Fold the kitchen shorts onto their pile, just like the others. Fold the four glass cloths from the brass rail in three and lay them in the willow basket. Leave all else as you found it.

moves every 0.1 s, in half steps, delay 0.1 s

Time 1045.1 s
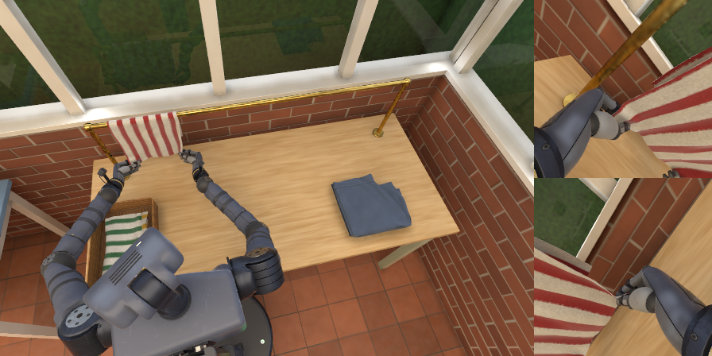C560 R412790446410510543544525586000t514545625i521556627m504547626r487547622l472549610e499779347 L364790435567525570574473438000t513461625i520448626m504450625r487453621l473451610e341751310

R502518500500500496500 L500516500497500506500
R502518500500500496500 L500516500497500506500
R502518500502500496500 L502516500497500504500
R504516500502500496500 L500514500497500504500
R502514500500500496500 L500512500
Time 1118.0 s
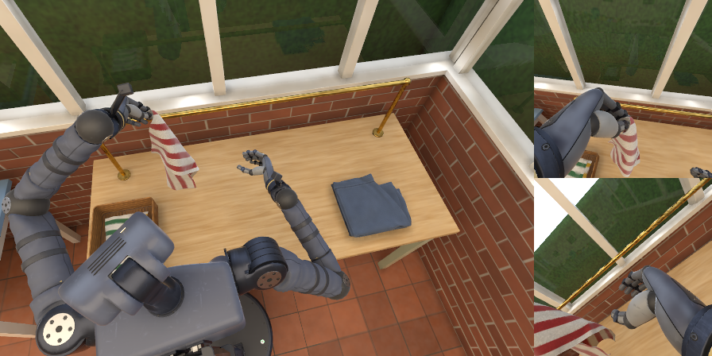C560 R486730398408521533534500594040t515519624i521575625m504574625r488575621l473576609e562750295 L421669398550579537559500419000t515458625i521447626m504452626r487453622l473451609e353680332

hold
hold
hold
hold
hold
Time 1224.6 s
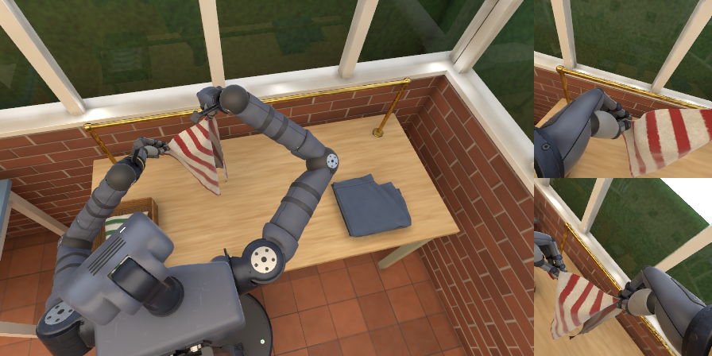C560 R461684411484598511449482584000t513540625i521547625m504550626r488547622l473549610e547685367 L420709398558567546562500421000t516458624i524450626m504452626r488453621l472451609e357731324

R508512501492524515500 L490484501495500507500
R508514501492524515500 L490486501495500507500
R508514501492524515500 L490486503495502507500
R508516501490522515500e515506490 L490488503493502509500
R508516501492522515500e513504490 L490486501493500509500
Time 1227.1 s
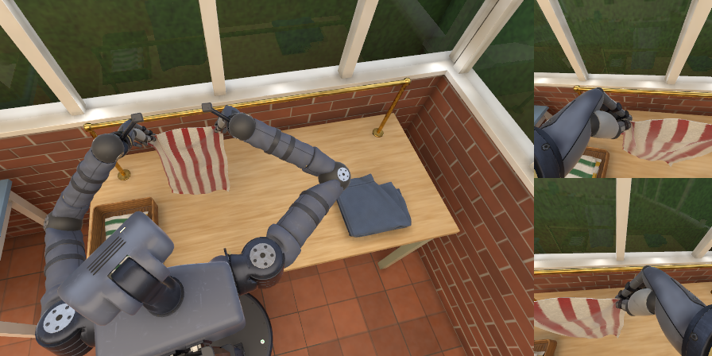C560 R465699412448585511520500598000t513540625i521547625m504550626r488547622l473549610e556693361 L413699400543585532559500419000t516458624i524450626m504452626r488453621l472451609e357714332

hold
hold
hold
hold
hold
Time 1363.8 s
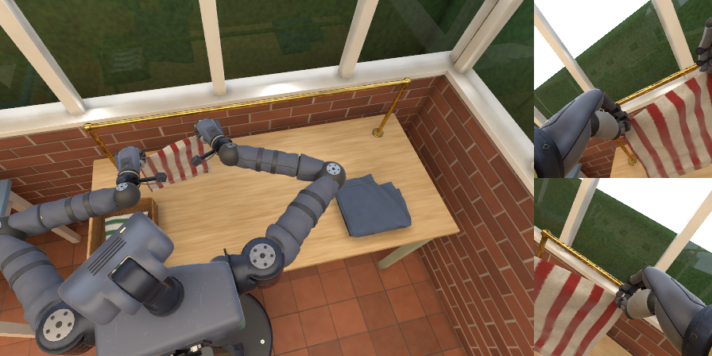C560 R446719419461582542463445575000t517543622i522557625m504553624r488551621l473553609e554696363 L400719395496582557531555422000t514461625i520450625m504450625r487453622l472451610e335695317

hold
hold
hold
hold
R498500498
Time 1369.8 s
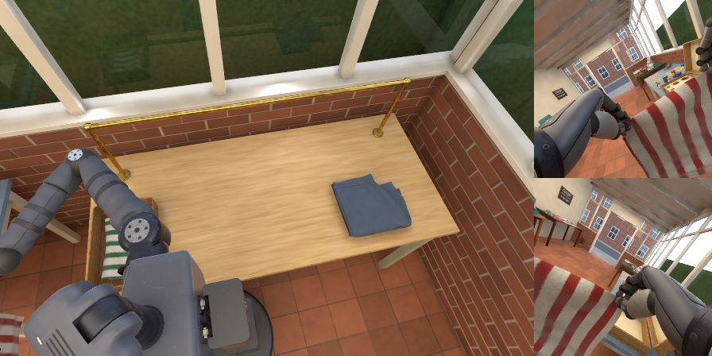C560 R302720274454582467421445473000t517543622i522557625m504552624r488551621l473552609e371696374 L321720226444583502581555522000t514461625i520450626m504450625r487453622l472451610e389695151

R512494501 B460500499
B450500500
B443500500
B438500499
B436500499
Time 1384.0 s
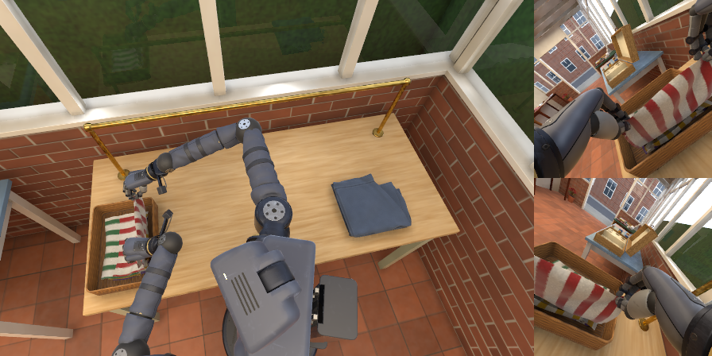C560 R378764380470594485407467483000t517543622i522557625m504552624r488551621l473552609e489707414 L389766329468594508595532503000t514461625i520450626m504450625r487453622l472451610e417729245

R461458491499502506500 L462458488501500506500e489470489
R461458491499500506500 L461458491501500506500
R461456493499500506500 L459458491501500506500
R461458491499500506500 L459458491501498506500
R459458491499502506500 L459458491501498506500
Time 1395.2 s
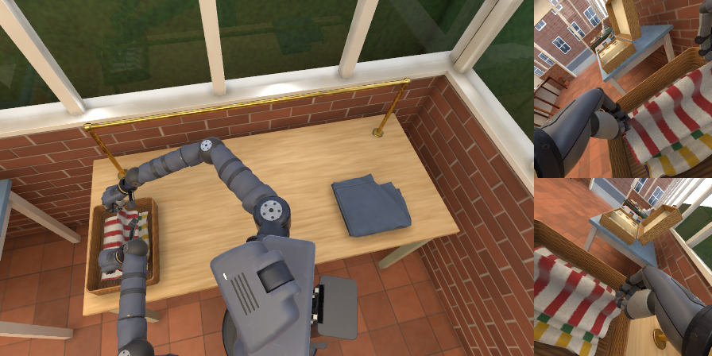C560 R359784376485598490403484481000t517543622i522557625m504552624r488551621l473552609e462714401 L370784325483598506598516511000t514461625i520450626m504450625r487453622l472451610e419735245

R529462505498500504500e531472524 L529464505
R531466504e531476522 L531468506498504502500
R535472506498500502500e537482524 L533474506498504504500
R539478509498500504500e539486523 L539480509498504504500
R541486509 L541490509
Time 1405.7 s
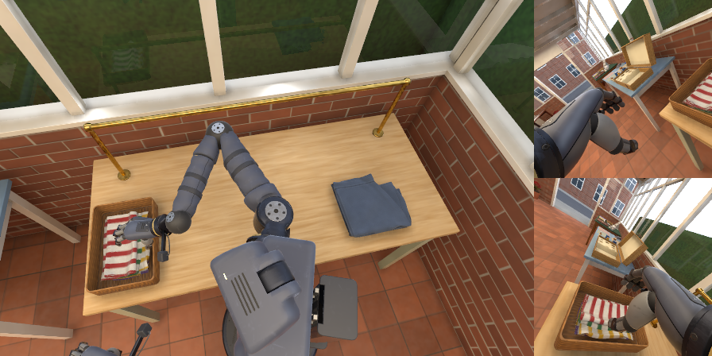C560 R399744326462592491408462507070t515504624i521589625m504589625r488590622l473589609e468701405 L392744251465592517592537485070t515496624i521411625m504411625r487410622l472409608e442714159

done
